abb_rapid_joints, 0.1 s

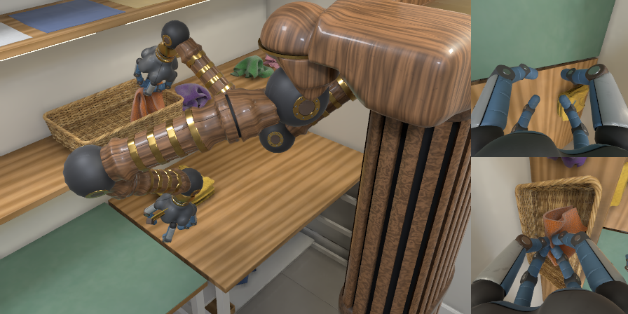R joints -48 44 22 95 -32 -96 -123, 807 110 555, 65 0 -76, -53 71 -46, 6, tips 0 -10 178, 19 1 178, 2 15 177, -9 -2 179. L joints 55 77 -139 117 14 -57 -34, 583 259 168, 50 0 -86, 61 71 35, 70, tips 0 44 179, 45 0 179, 0 -45 179, -45 0 179. Torso joints 581. Base. Camera -402 919 1196, 59 -59 -55, -72 -69 -3
T_ROB_R: MoveAbsJ [-48.2,44.4,21.7,95.3,-32.5,-96.0,-123.0], vmax, fine, tool0;
T_ROB_R: g_MoveTo 5.9;
T_ROB_R: Set_thumb [0.0,-10.5,177.8];
T_ROB_R: Set_index [18.5,1.2,177.8];
T_ROB_R: Set_middle [1.7,15.0,177.5];
T_ROB_R: Set_ring [-9.2,-1.8,178.7];
T_ROB_L: MoveAbsJ [55.0,76.7,-138.8,116.6,13.7,-56.6,-34.5], vmax, fine, tool0;
T_ROB_L: g_MoveTo 69.5;
T_ROB_L: Set_thumb [0.0,44.3,178.5];
T_ROB_L: Set_index [44.9,0.0,178.7];
T_ROB_L: Set_middle [-0.1,-44.8,178.8];
T_ROB_L: Set_ring [-44.8,0.0,178.7];
Set_torso [580.5];
Set_base [0.0,0.0,0.0];

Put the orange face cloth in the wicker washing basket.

T_ROB_R: MoveAbsJ [-48.0,44.4,21.7,95.0,-32.4,-95.8,-122.9], vmax, fine, tool0;
T_ROB_R: g_MoveTo 0.0;
T_ROB_R: Set_thumb [0.0,18.4,156.3];
T_ROB_R: Set_index [-22.4,-0.3,145.9];
T_ROB_R: Set_middle [-0.2,-25.3,145.0];
T_ROB_R: Set_ring [32.5,-0.2,141.9];
T_ROB_L: Set_thumb [0.0,44.4,178.5];
T_ROB_L: Set_index [45.0,0.0,178.7];
T_ROB_L: Set_middle [-0.1,-44.8,178.7];
T_ROB_L: Set_ring [-44.9,0.0,178.6];
Set_base [0.1,0.0,0.0];
